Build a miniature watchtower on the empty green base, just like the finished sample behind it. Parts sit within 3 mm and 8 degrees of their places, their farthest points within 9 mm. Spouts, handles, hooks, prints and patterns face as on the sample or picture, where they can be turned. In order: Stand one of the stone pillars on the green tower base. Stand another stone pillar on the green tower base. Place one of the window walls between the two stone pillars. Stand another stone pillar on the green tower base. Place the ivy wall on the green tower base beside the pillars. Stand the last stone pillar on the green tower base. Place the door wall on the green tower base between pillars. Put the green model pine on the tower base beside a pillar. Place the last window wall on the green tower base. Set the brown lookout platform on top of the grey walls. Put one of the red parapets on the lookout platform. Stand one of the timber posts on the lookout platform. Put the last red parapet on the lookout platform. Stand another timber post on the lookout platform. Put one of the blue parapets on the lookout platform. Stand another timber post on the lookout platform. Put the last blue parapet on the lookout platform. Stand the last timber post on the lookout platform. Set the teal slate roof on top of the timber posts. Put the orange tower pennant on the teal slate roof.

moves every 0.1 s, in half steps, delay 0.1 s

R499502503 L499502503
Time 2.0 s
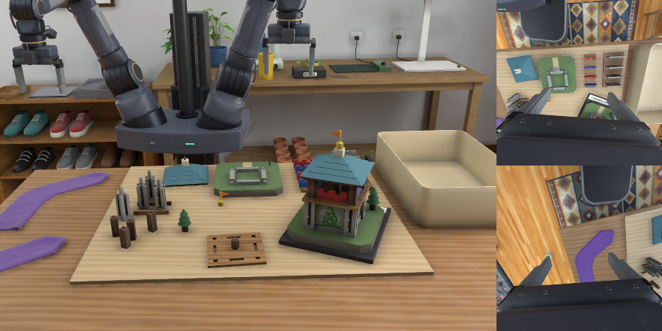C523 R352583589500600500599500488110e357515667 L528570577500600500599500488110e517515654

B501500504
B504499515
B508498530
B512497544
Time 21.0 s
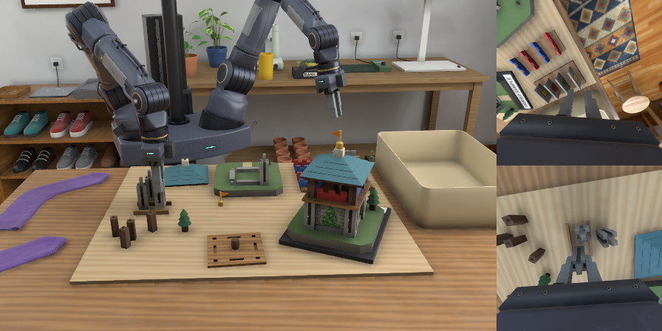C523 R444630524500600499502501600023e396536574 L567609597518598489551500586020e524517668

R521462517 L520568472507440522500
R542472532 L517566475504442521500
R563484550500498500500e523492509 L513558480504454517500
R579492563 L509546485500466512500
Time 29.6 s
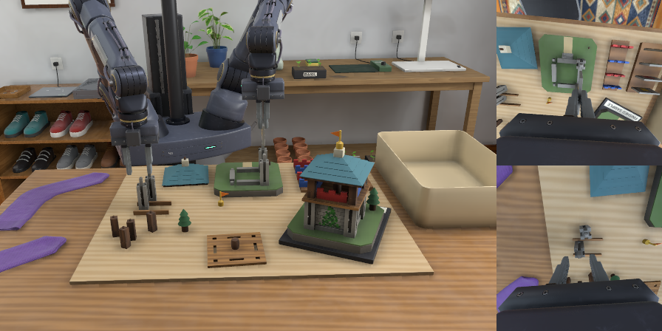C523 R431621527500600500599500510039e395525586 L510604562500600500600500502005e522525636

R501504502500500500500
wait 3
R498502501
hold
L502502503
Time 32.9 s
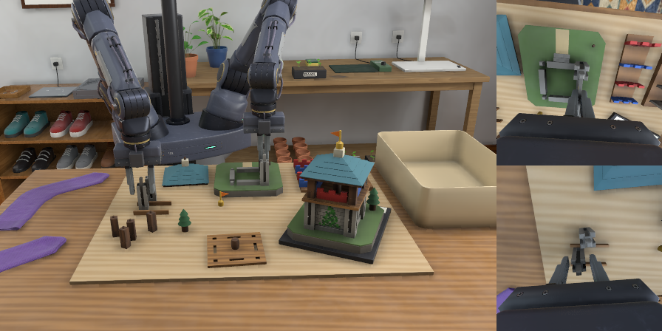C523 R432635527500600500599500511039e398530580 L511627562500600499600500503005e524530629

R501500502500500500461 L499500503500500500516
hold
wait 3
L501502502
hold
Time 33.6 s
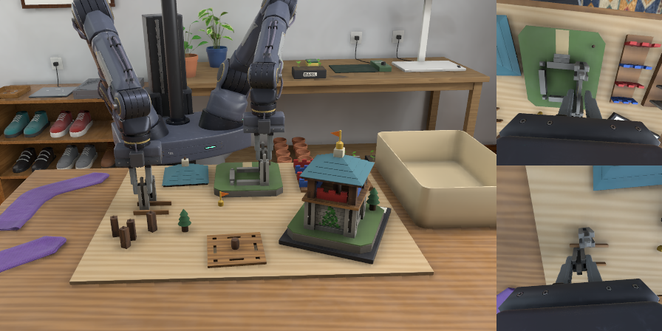C523 R432635527500600500599500511024e399530580 L511627562500600499600500503021e524530630

hold
R498496501 L499494503
R499486503 L499482503
R499470503 L507470503500494500500
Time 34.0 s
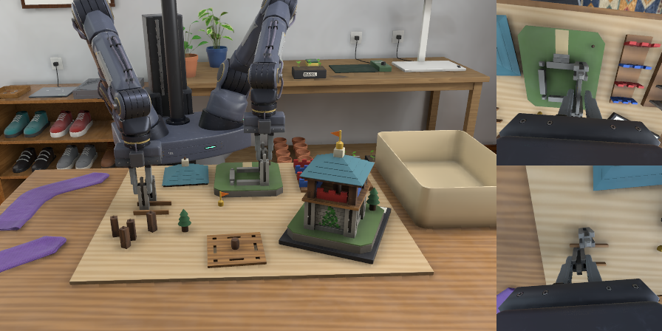C523 R432634527500600500599500511023e398530580 L511626562500600499600500503021e524530630

R499454503 L522464507500486500500
R510452501 L548474514500470500500
R529460500 L578488521500452500500
R559472500500502500500 L595502524500438500500
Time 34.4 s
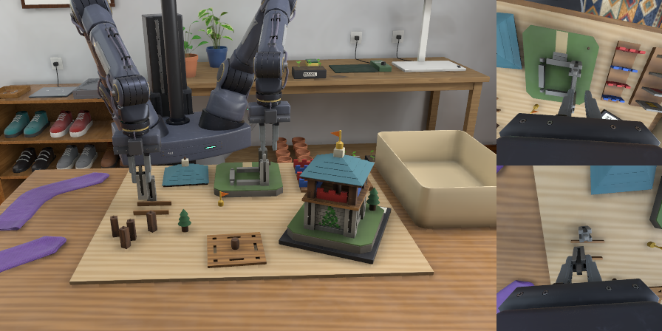C523 R433625527500600500599500511023e397527584 L516619563500600499599500515021e525528634

R590484499500504500500 L596508526500430500500
R611492506500504500500 L596514526500424500500
R616494517500504500500 L592514524500424500500
R614492533500504500500 L587514524500426500500
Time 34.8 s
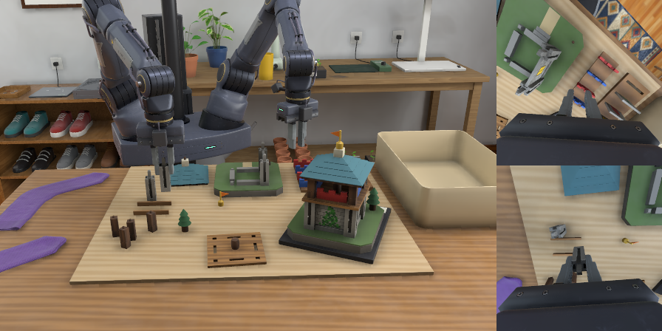C523 R450621527500600500600500509023e407529582 L537621568500600499579501561021e528527638

R610492548500506500500 L587514524500426500500
R599492560499506498500 L590514525502428499500
R587492568499504498500 L590514525502434499500
R575496571 L584516522500444500500
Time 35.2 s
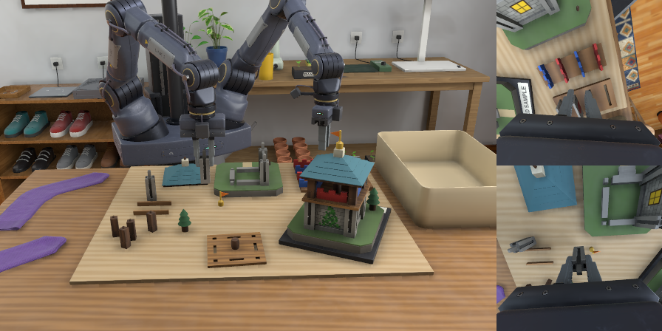C523 R474619536499600500600501505023e421531584 L557623573500600500534500594021e531529638

R558502563500502500500 L566518517499460498500e525520498
R536510544 L541518512499474498500e518516498
R516516525 L522518507500484500500
R505516511 L509516503500492500500
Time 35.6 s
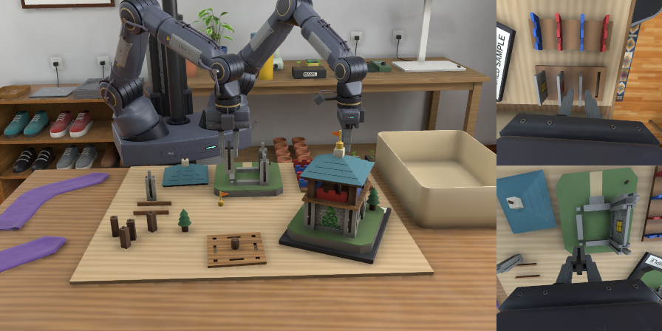C523 R488619549499600500600501504023e428531590 L571627577500600500502500600021e536534637

R501512504 L501510502
R498508501500502500500 L498506501
R498506501 L498504501
hold
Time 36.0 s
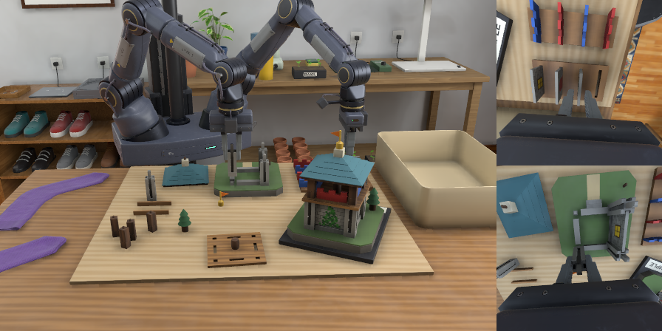C523 R489622550499600500600501503023e429532590 L573629577500600500498500600021e537535637

L497502502
R496502501
hold
hold
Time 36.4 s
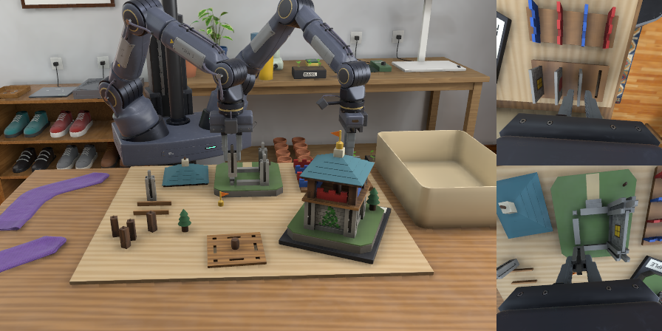C523 R489622550499600500600501503023e430532589 L573630577500600500498500600021e537535636

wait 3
L496500501
R496502501
hold
hold
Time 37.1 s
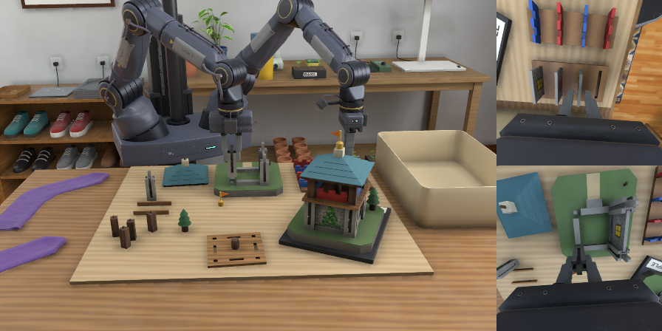C523 R489622550499600500600501503023e429532589 L573630577500600500498500600021e537535636

R497500502
R497502502 L497502499
R496514501499500498500 L497512502500498500500
R494528499498500497500 L497524502
R494528499 L498528504
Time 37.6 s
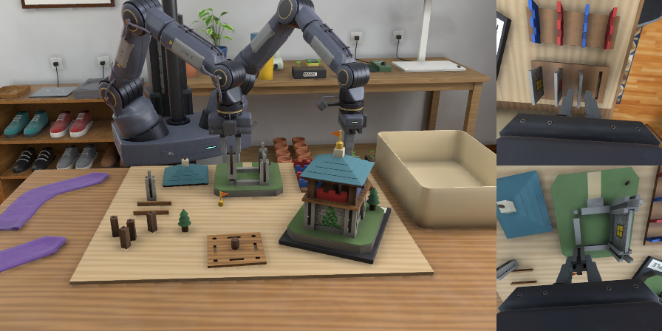C523 R488624550500600500600500503023e429532589 L573631577500600500497500600021e537535636

R496520501 L498524501
R497518502 L498518501
R497520502 L498512501
R497522502498500501500
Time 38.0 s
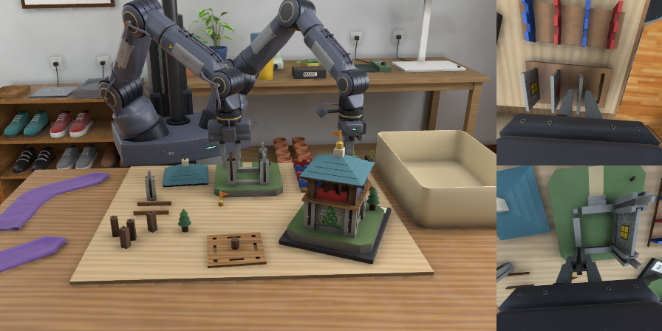C523 R488628550501600499600499503023e430533588 L573636577499600500497500600021e538537635

R497520502
R497520502
hold
R496522501
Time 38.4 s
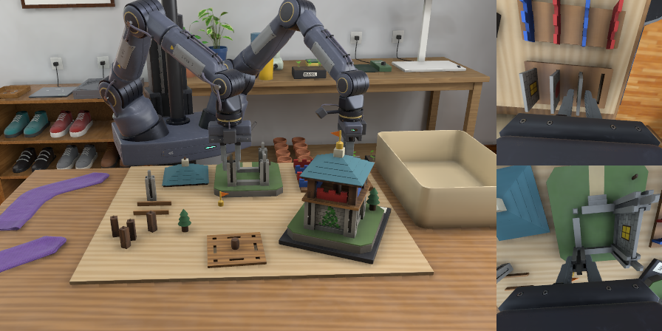C523 R488629550501600499600499503023e431533588 L573636578500600500497500600021e538537634

R496520501
R495514503
R495506503
hold
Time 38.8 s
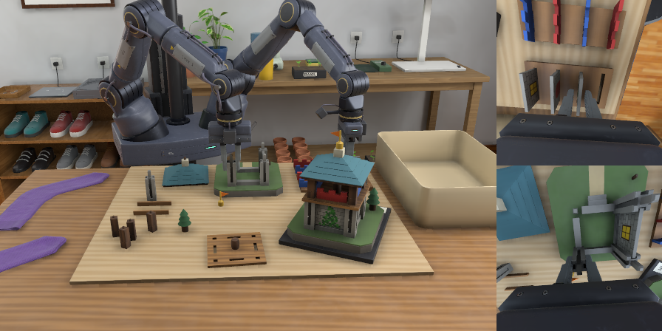C523 R488629550501600499600499503023e431533588 L573636577500600500497500600021e538538634

hold
L497500502
hold
R497506502500500500516 L498500501499500498479
hold
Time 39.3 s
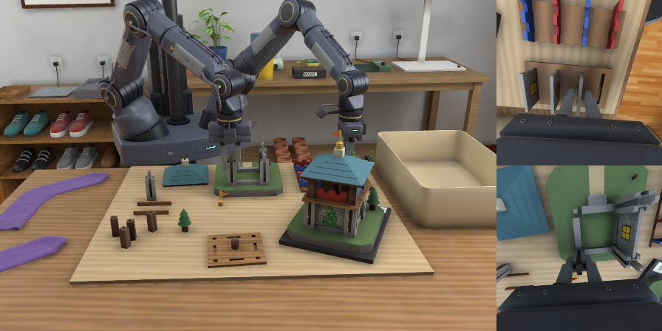C523 R488629550501600498600499503023e430533588 L573636577500600500497500600021e538537634

hold
hold
hold
R496500501
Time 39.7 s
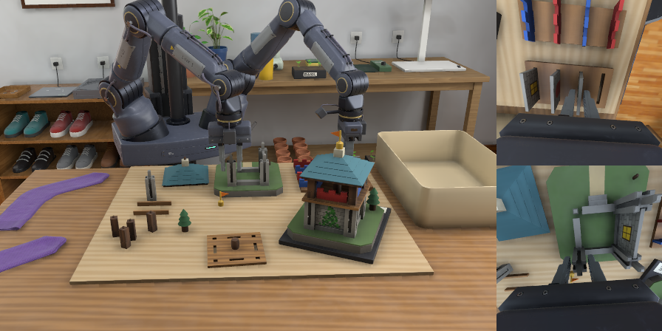C523 R488630550501600498600499503039e431533588 L573636577500600500497500600009e538537635

hold
hold
R498492501 L497496502
R498478501 L497486502
